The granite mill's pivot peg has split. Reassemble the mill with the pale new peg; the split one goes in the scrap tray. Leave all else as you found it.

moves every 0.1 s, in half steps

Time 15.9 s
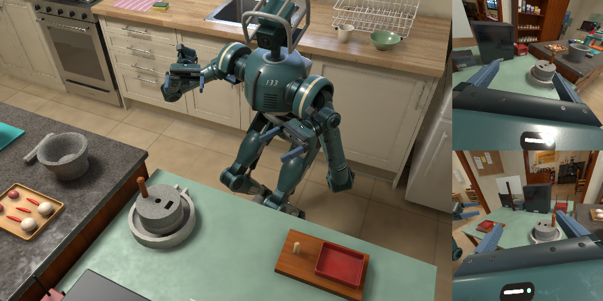C544 R456683519503507400401489496110e425741605 L526695453413513452453511588110e594761478

hold
R500496500 L500494500
R500482500e500482500 L500482500e500482500
R500466500e501466502 L500468500e499468503
R501454502e500454500 L500454500e500454500
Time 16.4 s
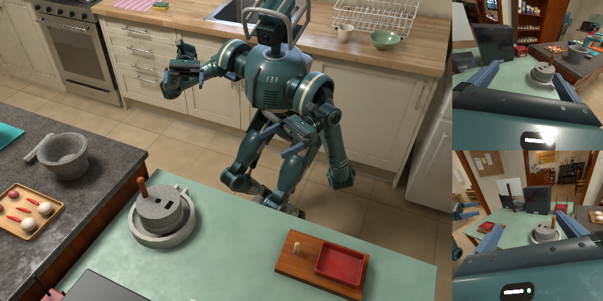C544 R456678519503507400401489496110e425737605 L526690453413513452453512588110e594757478

R500448500e497448495 L500446500e502446492
R500450500e497450495 L500450500e500448493
R500456500e499458498 L500458500e499458498
R500460500e500460500 L500460500e498460501
R500462500e500462500 L500462500e501462502
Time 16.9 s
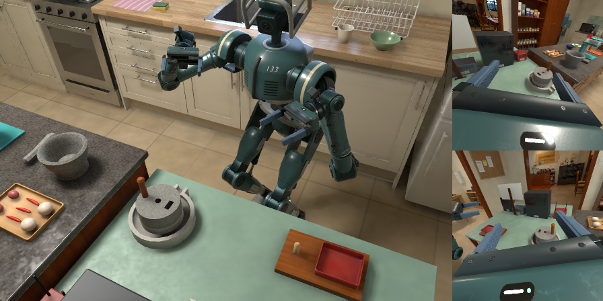C544 R456665519503507400401489496110e424725605 L526677453413513452453511588110e594744477

R500468500e502468503 L500468500e501468506
R500482500e504480507 L500482500e500482512
hold
L500500500
hold
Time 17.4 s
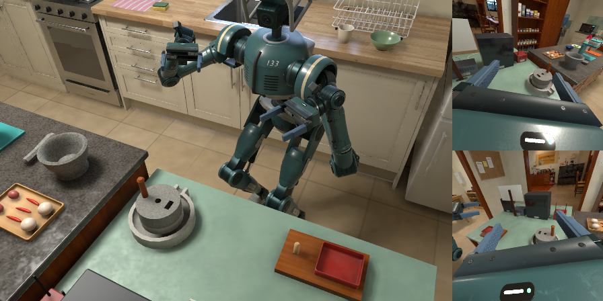C544 R456662519503507400401489496110e425721606 L526674453413513452453511588110e594740479

hold
hold
B505500506
B516499520
B531499538
B543499553
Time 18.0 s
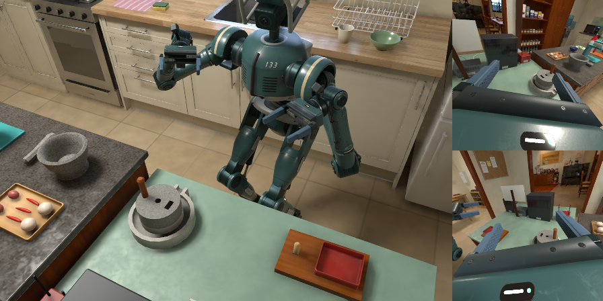C544 R455662510509507401401489490110e419720594 L529674448416513447448512585110e596739477

B551499562
B553499565
B550499563
B543499555
B533499542
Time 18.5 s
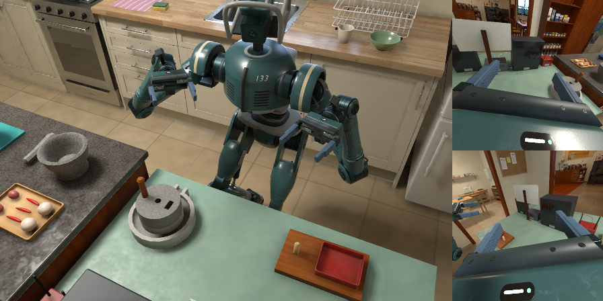C544 R457662471532507405406489468110e403720545 L543674427430513429430511571110e602739471

B520500524
hold
hold
hold
hold
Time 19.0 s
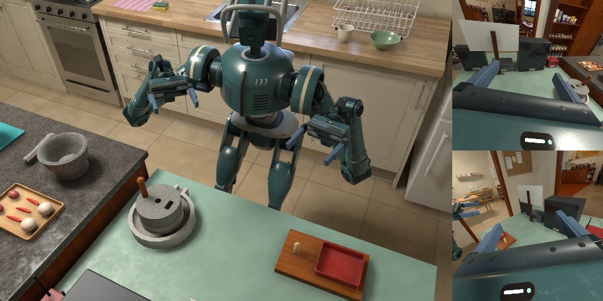C544 R459662464536507407407489464110e401720536 L547674425433513427427512568110e603739470

hold
hold
hold
E500505
E499525
E499552
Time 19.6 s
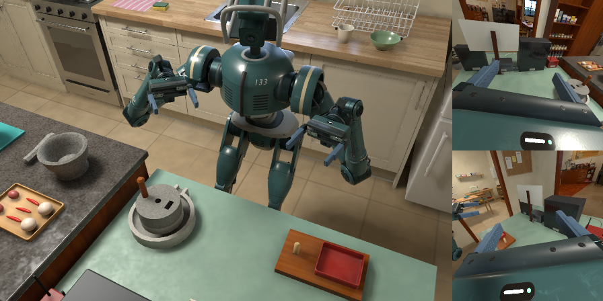C544 R458662464535507407407489464110e401720536 L547674424433513427427511568110e603739470

E499573
E499574
E499553
hold
hold
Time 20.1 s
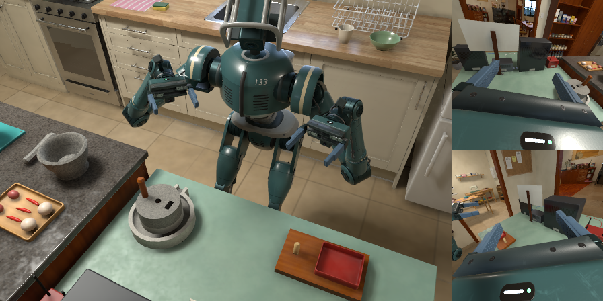C544 R458662464535507407407489464110e401720536 L547674424433513427427511568110e603739470

hold
hold
hold
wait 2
Re484482518
Re468462538
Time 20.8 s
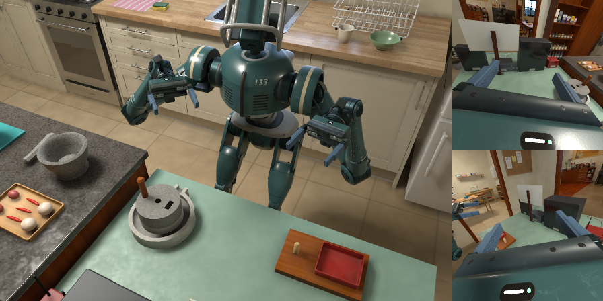C544 R459662464535507407407489464110e400719537 L547674424433513427427511568110e603739470

R500498502e461450548
Re464446549
R500498500e468448548
Re475446545
Re481462535
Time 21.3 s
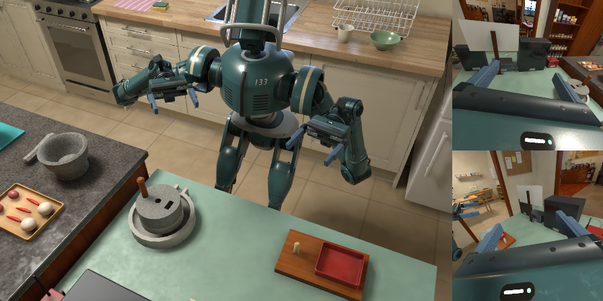C544 R458662464535507407407490464110e391705549 L547674424433513427427511568110e603739470

hold
hold
L498502500
R496508501502498502500 L488508503502504498500
R488518501505496503500 L475516506503508493500
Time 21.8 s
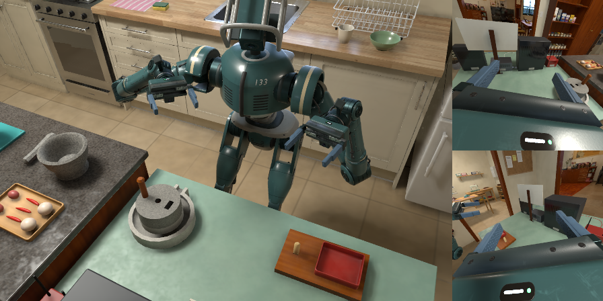C544 R458663464536508407408489463110e390703552 L545675425432514428429512569110e603740470

R476536501510494506500 L455530510506514488500
R467550501514492509500 L436544514507520486500
R459566501519488510500 L420554516508524482500
R453576502523486511500 L412562520510528479500
R448580504523486513500 L410562520512528479500e476496483
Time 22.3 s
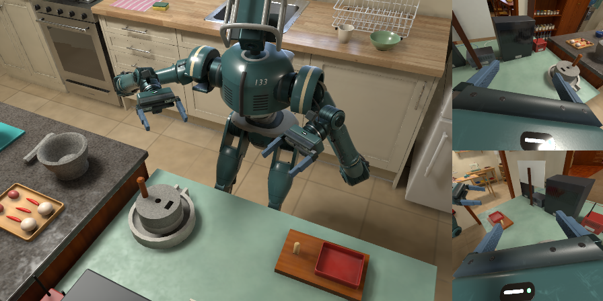C544 R448679464543526414413488452110e388704564 L525689429422530445447516583110e601739469

R448580504523486513500 L411564522512530479500e467494479
R446582504525486513500 L411564522511530477500e462494476
R448582504525486513500 L413562522512528479500e455496475
R448580504523484513500 L413562522512528479500e449496475
R448582506524484515500 L413562522512530479500e443496476
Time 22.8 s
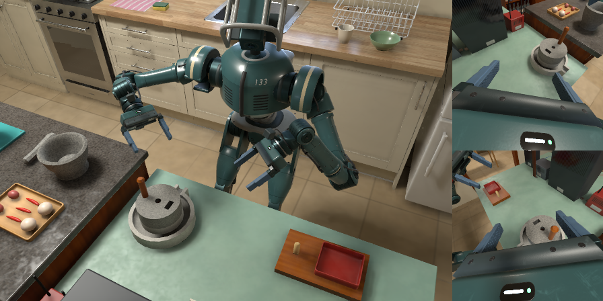C544 R433701465550550429422491439110e388706570 L501706434419551471474514596110e590738462

R448580506524486515500 L415560521510528479500e440496479
R448578506523486513500 L415560521510528479500e436496481
R446580506523486513500 L415562521512528479500e431494483
R448578504523488513500 L418560520512528479500e429492487
R455576500523488511500 L418560520510528479500
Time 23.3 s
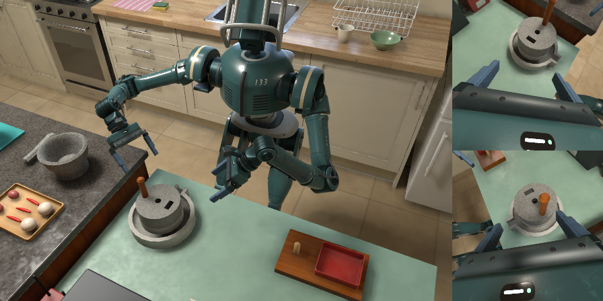C544 R419723467551569448431496428110e389709567 L478722440427568498503506600110e572736457

R465570491519490510500 L420558518508526482500
R478566482512492508500 L425560511507522484500
R492556473507496505500 L433556503506514488500
R502546471505498503500 L443550494503506495500
R508536472 L455546490502502498500
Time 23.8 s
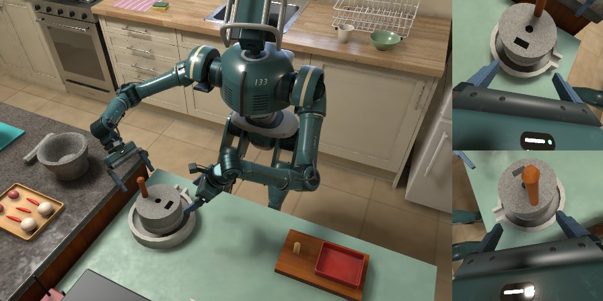C544 R415738461550576458436500423110e391713558 L460737441436576512518500598110e556734457

R509522477 L469534491
R507514484 L482520492
R503506493 L491508496
hold
R500500500
hold
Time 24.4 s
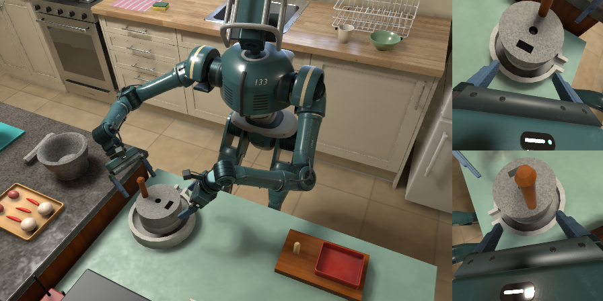C544 R417741458550576458435500424110e392715555 L456741440436576512518500598110e553734458

L500502500
R502506498 L496506501
R505516495 L490512500
R508530492 L480524502
R511536487 L474532504
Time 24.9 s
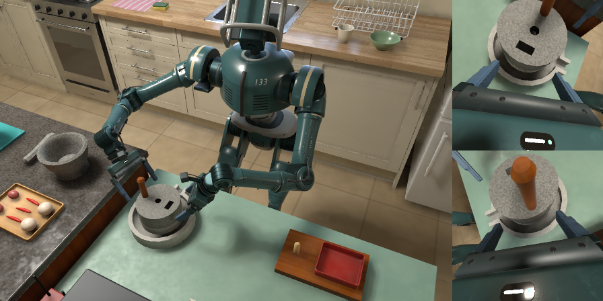C544 R418745457550576458436500424110e393716554 L453745440436576512518500598110e551735459

R515536484 L470530505e476510514
R519530483 L468524505
R521518485 L471514509
R522506487 L476502510
R523496491 L478492513
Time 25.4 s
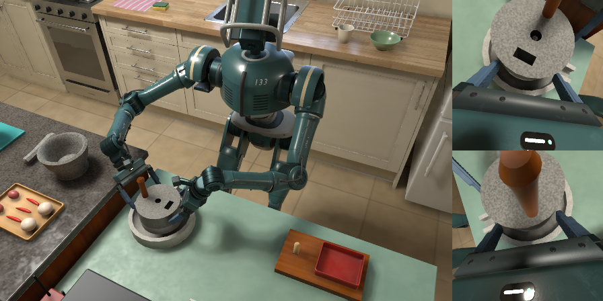C544 R421750453549576458435499424110e395719551 L447749441437577511517500599110e546736461

R528490488 L475486518
R534478486 L472474521
R536464486 L470458523
R536442488 L471438525
R539426489 L471422527
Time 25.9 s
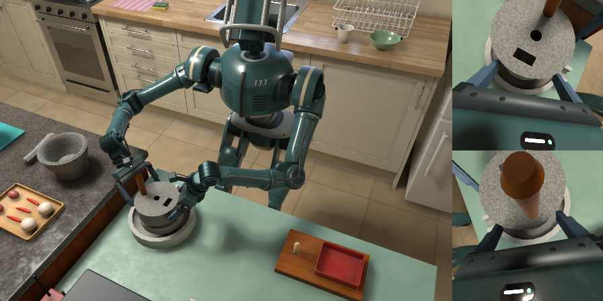C544 R421747454547579460435501424110e394717550 L447745441440580511517500599110e544732459

R538422487 L473422525
R538428485 L473428525
R536440486 L472440523
R536454488 L473454525
R536468488 L473468525
